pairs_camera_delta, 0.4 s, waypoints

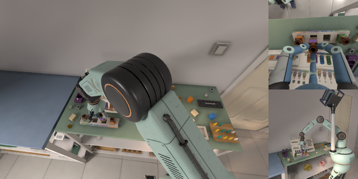R -196 148 702, 1 63 78, -79 -47 40, 23, tips 0 -21 146, 17 9 146, -16 8 146. Base. Camera 1562, 0 -62 -78

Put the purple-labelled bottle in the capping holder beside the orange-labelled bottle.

position x=-2 y=+6 z=+7 rotation rx=+0.1 ry=-0.3 rz=+0.3 grip=-14 thumb thumb_x=+0 thumb_y=+6 thumb_z=-2 index index_x=-7 index_y=-5 index_z=-3 middle middle_x=+6 middle_y=-3 middle_z=-3 | base forward=+0 left=+0 turn_left=+0.0
